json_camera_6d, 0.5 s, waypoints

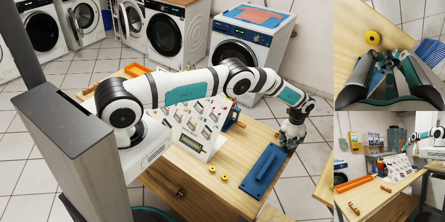R 568 151 1114, 11 74 67, 46 56 -69, 13, tips 0 -14 147, 13 -5 147, 8 11 147, -9 13 147, -15 -5 146. Base. Camera 879, -1 -75 -67
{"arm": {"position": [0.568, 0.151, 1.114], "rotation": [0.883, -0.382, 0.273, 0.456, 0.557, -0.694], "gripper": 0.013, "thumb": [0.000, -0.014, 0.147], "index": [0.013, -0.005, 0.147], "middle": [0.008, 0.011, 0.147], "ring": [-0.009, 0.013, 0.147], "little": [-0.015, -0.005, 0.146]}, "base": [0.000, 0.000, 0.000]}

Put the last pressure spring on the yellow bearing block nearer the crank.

{"arm": {"position": [0.568, 0.101, 1.064], "rotation": [0.833, -0.420, 0.361, 0.548, 0.536, -0.642], "gripper": 0.000, "thumb": [0.000, -0.003, 0.140], "index": [-0.003, 0.002, 0.138], "middle": [-0.001, -0.002, 0.138], "ring": [0.003, -0.003, 0.137], "little": [0.001, 0.000, 0.138]}, "base": [0.000, 0.000, 0.000]}
